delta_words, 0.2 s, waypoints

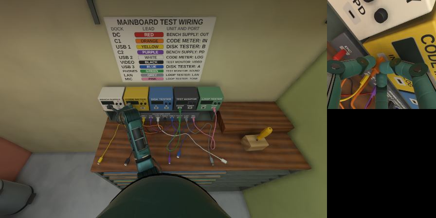R -192 604 499, 4 57 82, 88 -41 25, 11, tips 0 -19 151, 4 2 146, -15 9 153. Base. Head 0 50. Camera 763, 0 77 64, 100 0 0

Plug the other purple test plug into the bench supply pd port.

R near 5 open 7t500500501i509505505m498501500 B500500500 E500499
